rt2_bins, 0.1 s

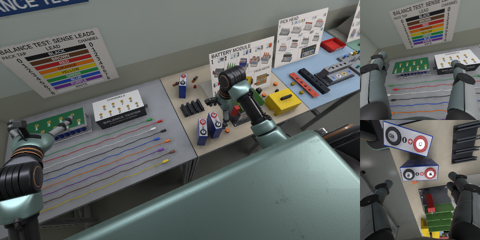R 426 -355 162, 0 0 -100, 99 -13 0, 115, tips 0 -67 145, 12 65 147, -12 65 147. L 530 282 348, 93 4 -37, -5 -97 -25, 126, tips 0 75 145, 12 -74 147, -12 -74 147. Base. Camera 115 -27 801, 47 -20 -86, -39 -92 0

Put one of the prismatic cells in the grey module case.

0 128 128 126 128 128 128 21 128 128 128 128 128 128 128 128 128 128 128 128 128 128 128 0 128 128 128 128 128 128 128 128 128 128 128 128
